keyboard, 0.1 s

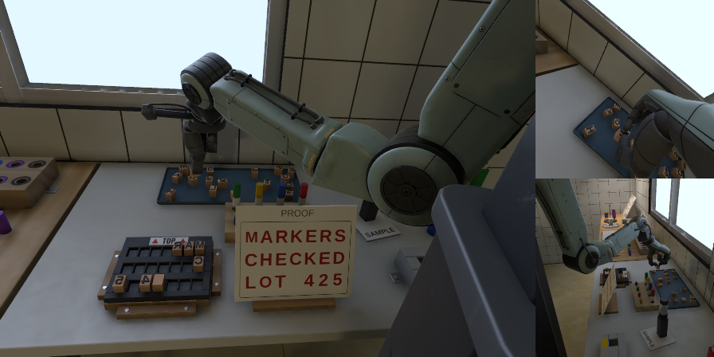R -132 387 631, -1 100 -3, -22 3 98, 2, tips 22 41 128, 24 70 131, 9 54 76, -13 52 67. Base. Camera 470, 4 54 84, 100 -8 0

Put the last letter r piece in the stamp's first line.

> a12 s15 k1 q7 x2
